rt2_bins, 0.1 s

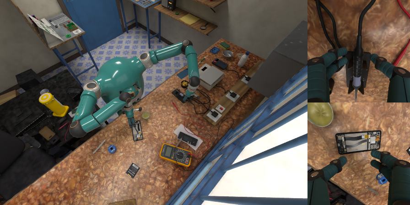R 349 -130 107, 19 -9 -98, 87 -44 22, 49, tips 0 -34 145, 12 33 147, -12 33 147. L 438 340 40, -6 0 -100, 3 -100 0, 47, tips 0 32 146, 12 -31 147, -12 -32 147. Base. Camera 803 -259 1054, -43 31 -85, 62 78 -4

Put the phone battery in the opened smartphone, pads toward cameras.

0 128 128 128 128 128 128 154 128 128 128 128 128 128 128 128 128 128 128 128 128 128 128 154 128 128 128 128 128 128 128 128 128 128 128 128
